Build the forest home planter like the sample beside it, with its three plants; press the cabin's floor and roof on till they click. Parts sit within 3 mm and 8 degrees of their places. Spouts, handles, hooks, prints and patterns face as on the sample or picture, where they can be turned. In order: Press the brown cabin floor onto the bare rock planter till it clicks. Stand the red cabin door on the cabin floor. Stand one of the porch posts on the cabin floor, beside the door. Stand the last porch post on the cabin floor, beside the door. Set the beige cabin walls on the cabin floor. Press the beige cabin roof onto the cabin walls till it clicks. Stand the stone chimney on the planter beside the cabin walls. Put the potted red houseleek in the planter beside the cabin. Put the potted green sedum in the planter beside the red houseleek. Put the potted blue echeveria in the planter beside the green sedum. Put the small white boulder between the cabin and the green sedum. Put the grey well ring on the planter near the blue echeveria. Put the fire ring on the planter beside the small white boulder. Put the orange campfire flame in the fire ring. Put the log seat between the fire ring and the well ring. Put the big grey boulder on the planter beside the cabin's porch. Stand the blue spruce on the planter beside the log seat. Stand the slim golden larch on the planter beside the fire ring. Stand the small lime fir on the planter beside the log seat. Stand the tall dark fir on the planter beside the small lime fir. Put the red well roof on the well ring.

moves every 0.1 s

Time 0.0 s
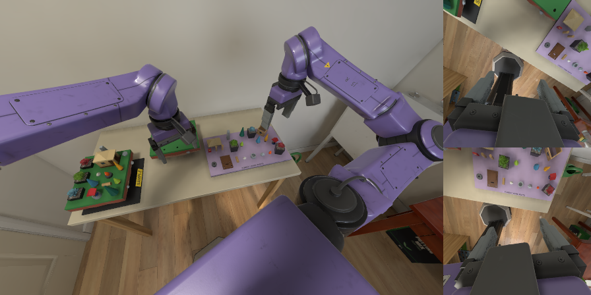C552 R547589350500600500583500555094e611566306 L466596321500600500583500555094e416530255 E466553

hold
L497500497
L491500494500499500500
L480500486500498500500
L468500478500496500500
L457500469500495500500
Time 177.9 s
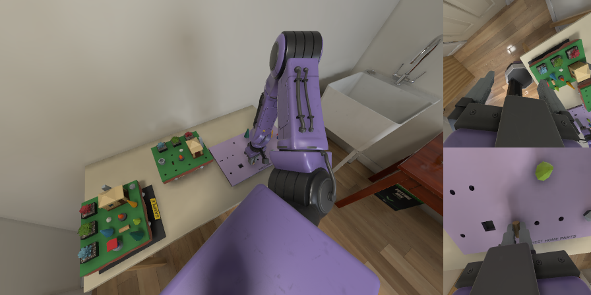C552 R541672358500600500588500548013e540535343 L368596226500600500526500596094e394564150 E455553

R498465499
R491456498
R480452497
R464454496
R450459495
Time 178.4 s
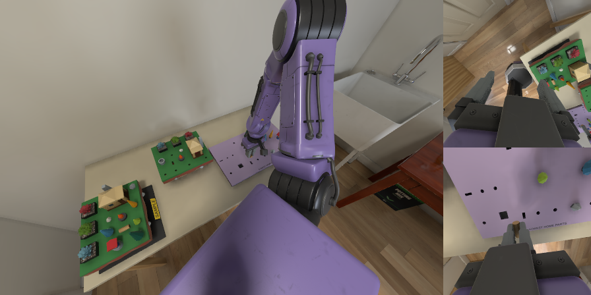C552 R533653357500600501588500548013e535520331 L368596226500600500526500596094e394564150 E455553

R440466493
R436472493e458484468
R434476492e459489469
R433479492
R432482492
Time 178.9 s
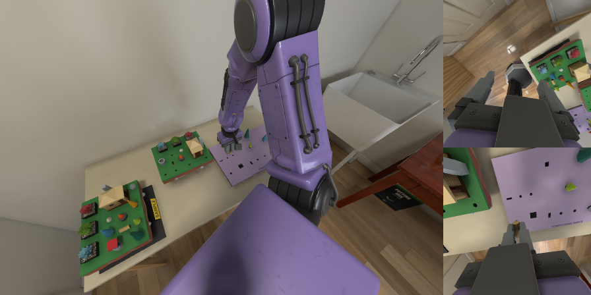C552 R505642354501600501588499548013e517513316 L368597226500600500526500597094e394564150 E455553

R431485492
R431487492499499501500
R430489492
R430492492
R429495492
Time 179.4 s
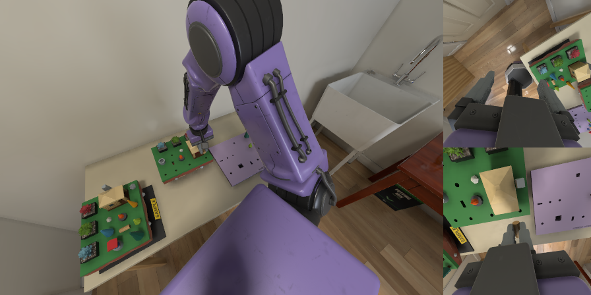C552 R476636351501600500588499548013e503515306 L368596226500600500526500596094e394564150 E455553

R429499492
R429503492e473521498
R432510492e476525508
R438516493e479528515
R452523495e482528517
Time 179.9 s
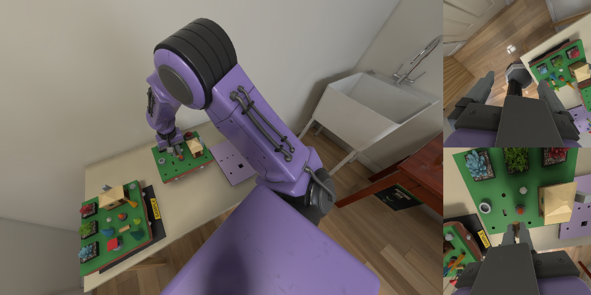C552 R447639347501600500588499548013e491524306 L368596226500600500526500596094e395564150 E455553

R467526497e484526514
R483523498
R492516500
R498508500
R500504500
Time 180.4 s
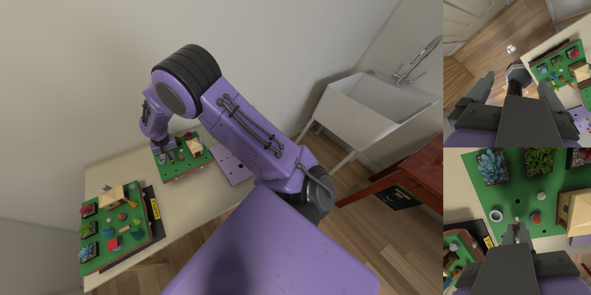C552 R440647347500600500588500548013e486532310 L368596226500600500526500596094e394564150 E455553

hold
hold
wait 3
R500504500
R500509500
R500515500
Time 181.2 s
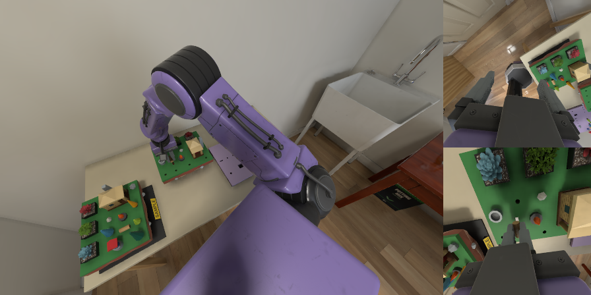C552 R440649347500600500588500548013e485533310 L368596226500600500526500596094e394564150 E455553

R500518501
R500517501
R501514500
R501511500
R501512500
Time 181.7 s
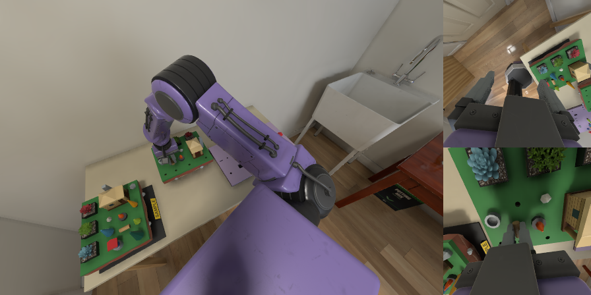C552 R440655347500600500588500548013e483537312 L368596226500600500526500596094e394564150 E455553

R500509501
hold
hold
hold
hold
R501502500
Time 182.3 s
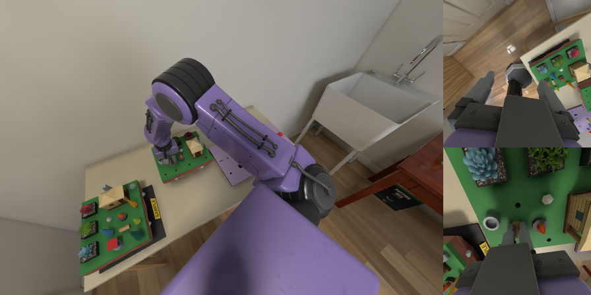C552 R440656347500600500588500548013e483538313 L368596226500600500526500596094e394564150 E455553

R501500500500501500513
hold
hold
R500499500
hold
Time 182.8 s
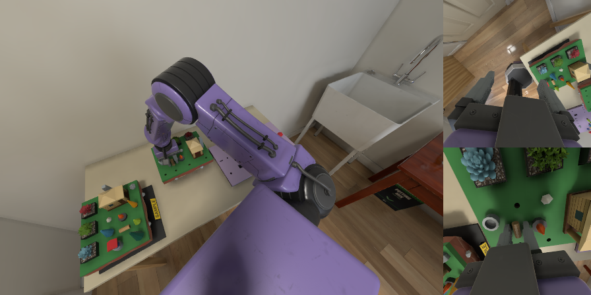C552 R440656347500600500588500548026e483538312 L368596226500600500526500596094e394564150 E455553

hold
hold
R500493501
R501484501
R506469501
R515460502500499500500
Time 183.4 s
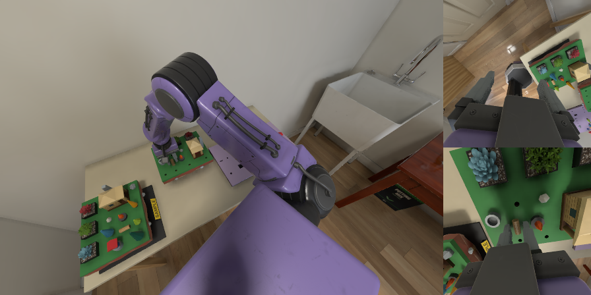C552 R441651347500600500588500548026e485535311 L368596226500600500526500596094e395564150 E455553

R532460507500498500500
R548468511500495499500
R561480514499494499500
R566489515499492499500
R568496515499492500500
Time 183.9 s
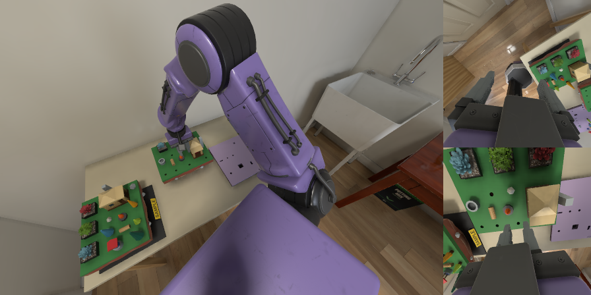C552 R460638351500600500585500553026e499520312 L368596226500600500526500596094e394564150 E455553

R568501515500491500500
R568504515500491500500
R568506515500491499500
R568508515500492499500
R567510515500492499503
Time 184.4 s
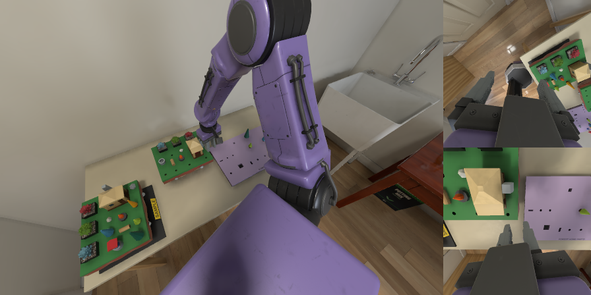C552 R490640358499600500577501564026e517515319 L368596226500600500526500596094e394564150 E455553

R567512515500492499500
R567513515500491499500
R567514515501491499500
R567515515501492499504
R566516515501492499500
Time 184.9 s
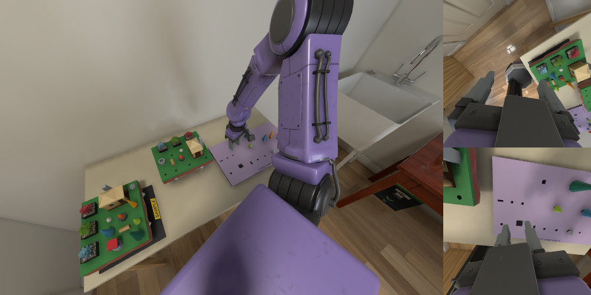C552 R519645364500600500568501574033e535517327 L368596226500600500526500596094e394564150 E455553

R566516515500492499500
R566518515500492500500
R566519515500492500504
R566521516501492499500
R565521516501492499500
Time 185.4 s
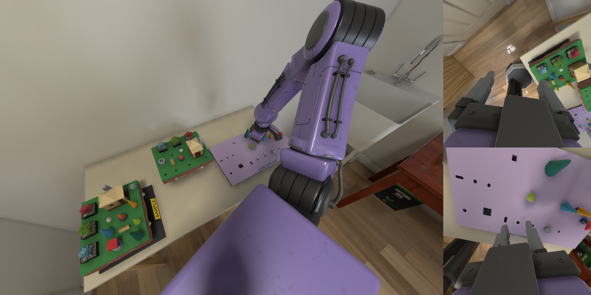C552 R544652369499600499559501581037e555524332 L368596226500600500526500596094e394564150 E455553

R563523515501493499500
R559524514500495499500e528525509
R549523511e517523510
R538519510501499499500e511520509
R524515506
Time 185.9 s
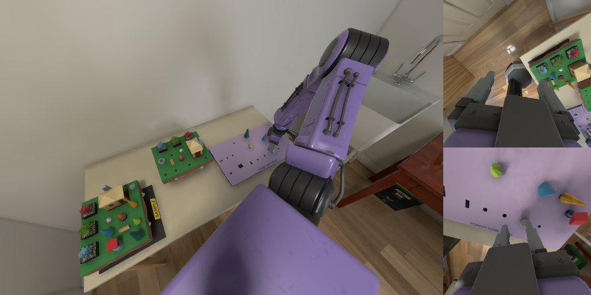C552 R570664375499600499552501586037e567534335 L368596226500600500526500596094e394564150 E455553

R515510504
R507505502
R503502501
hold
hold
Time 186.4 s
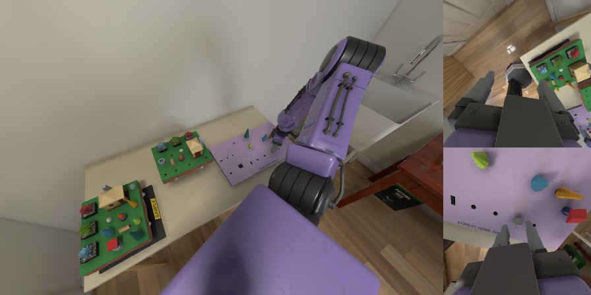C552 R574666376500600500552500586037e569537336 L368597226500600500526500596094e394564150 E455553

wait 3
R500504500
R500509501
R499516501
R499521500500499500500
R500520500
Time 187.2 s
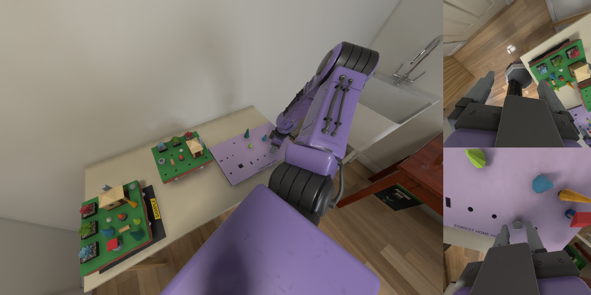C552 R574671376500600500551500586037e570541338 L368597226500600500526500596094e394564150 E455553

R500515500
R500508500
hold
hold
hold
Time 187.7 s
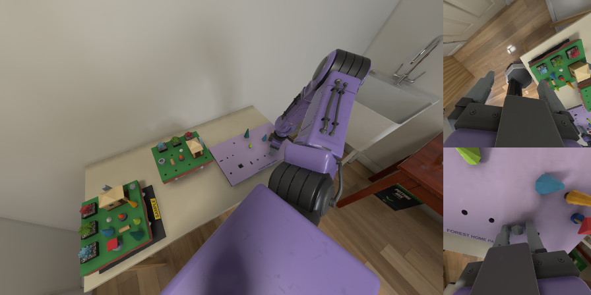C552 R574675376500600500551500586037e570544340 L368597226500600500526500596094e394564150 E455553

R500499500500500500463
hold
hold
hold
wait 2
R500495500
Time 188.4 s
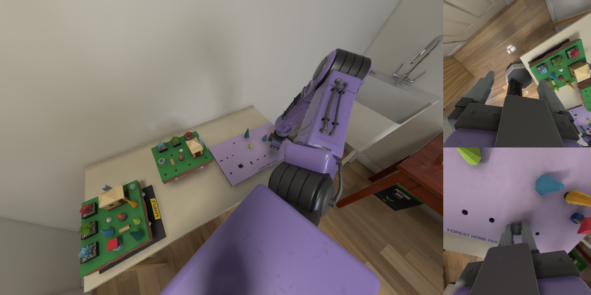C552 R574675376500600500551500586021e570544340 L368597226500600500526500596094e394564150 E455553

R500489500
R496480499
R489472497
R475466494
R460464491
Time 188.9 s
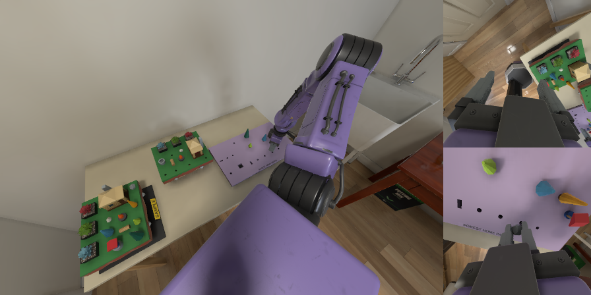C552 R569664375500600501551499586021e567536337 L368596226500600500526500596094e394564150 E455553

R448466488
R443469486
R440472485
R440475485
R439476485
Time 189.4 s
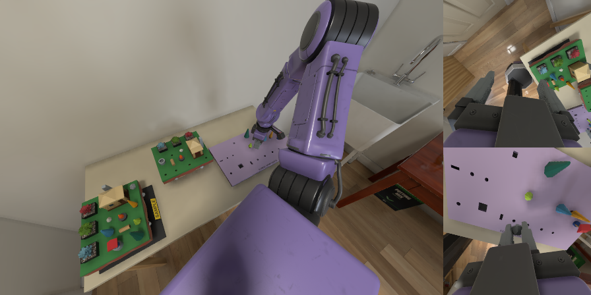C552 R544651369501600501551499586021e550522332 L368597226500600500526500596094e394564150 E455553

R438478485
R438479485
R437480486
R437481486
R436482486499501501500
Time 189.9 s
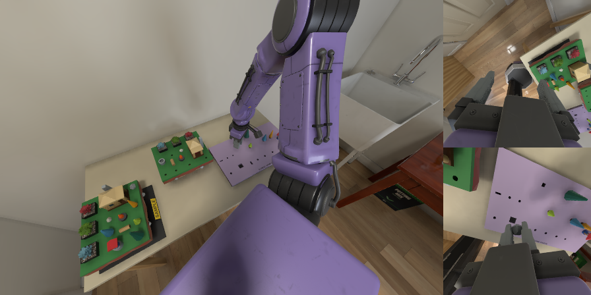C552 R520643364501600501551499586021e533515325 L368597226500600500526500596094e394564150 E455553

R436484485
R436485485
R437488485
R440491486
R449495488
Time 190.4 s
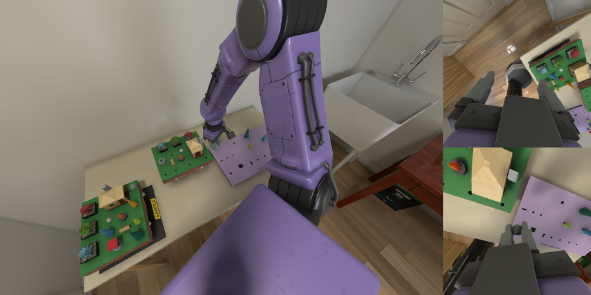C552 R490637357501600500552500586021e518513317 L368597226500600500526500596094e394564150 E455553

R460498491
R473500495
R483501497
hold
R497501499
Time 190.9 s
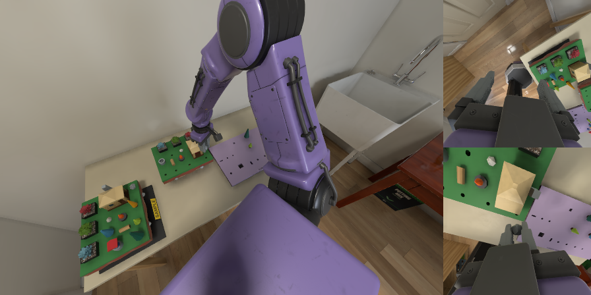C552 R480637354500600500552500586021e512515315 L368597226500600500526500596094e394564150 E455553

hold
hold
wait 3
R500506501
R500514501
R500524501
